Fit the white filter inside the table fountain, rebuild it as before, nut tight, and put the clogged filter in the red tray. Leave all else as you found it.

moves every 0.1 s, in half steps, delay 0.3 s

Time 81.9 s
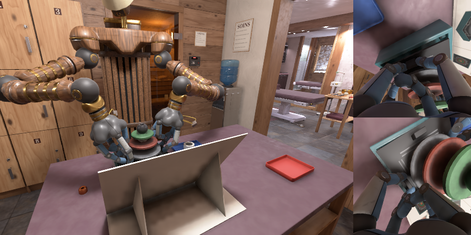C519 R452590394532594513571486431055t500468681i474500614m500543679r487512680e331528421 L487591417468594487571514431049t500525677i513482680m500458679r526500614e565545513

R499404504500502500500 L501400504e506450475
R498396502 L499398504e506446473
R498398502 L499400504e504444473
R498410502 L501410504e503450477
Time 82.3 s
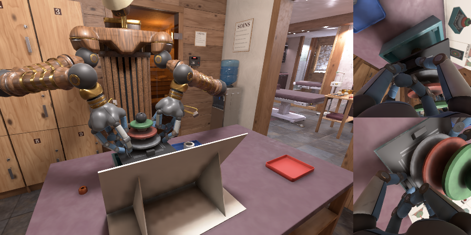C519 R452577395532594513569487429055t500468681i474500614m500543679r487512680e331521419 L487577417468594488569515429048t500525677i513482680m500458679r526500614e567537509

R494422503 L494422503e499456478
R472442504 L472442504e490468471
R442458505 L444458504e482476464
R414478505 L414476507500500500500e471486454
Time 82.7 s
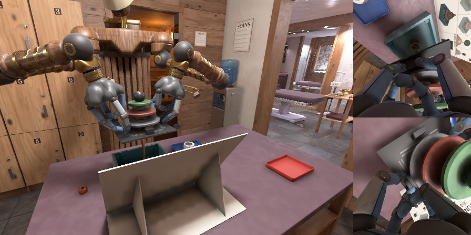C519 R452556395532594513568486428055t500468681i474500614m500543679r488512680e331510417 L487557417468594488569515429047t500524676i514481680m500457679r526500614e568525505

R398490507502498500500 L396490510e459494445
R392498508 L390496511e455496444
R394498508500498502500 L395496512500500500500e451496445
R396498510 L397496512e449492445
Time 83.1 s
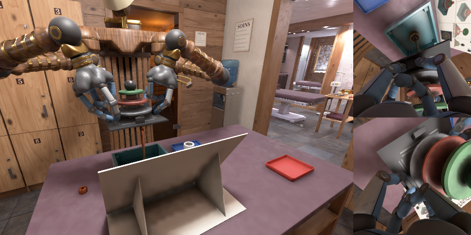C519 R441548395532594512568486428055t500468681i474500614m500543679r488512680e322506420 L476548418467594488569515429047t500524676i514481680m500457679r526500614e565520497

R398498509 L399496511498498500500e445494446
R398498509502498502500 L399496511e441494446
R398498509 L397498514e433494445
R398504509 L399504511500500502500e432498450
